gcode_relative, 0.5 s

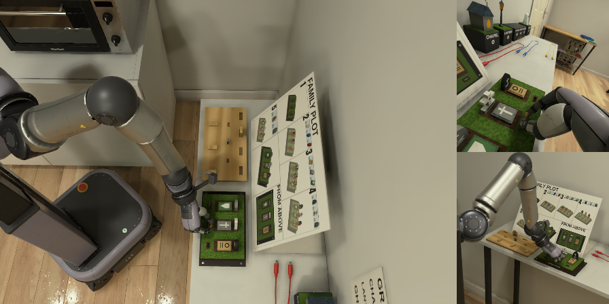R 234 -538 38, 34 -35 -87, -83 -55 -11, 2, tips 14 29 104, 13 50 105, 6 37 53, -8 36 47. Base. Camera 65 -764 1065, 32 30 -90, 68 -74 0

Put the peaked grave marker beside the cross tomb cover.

G91 G1 X0.4 Y4.7 Z-3.1 A-11.3 B-2.6 C1.0 S0.0
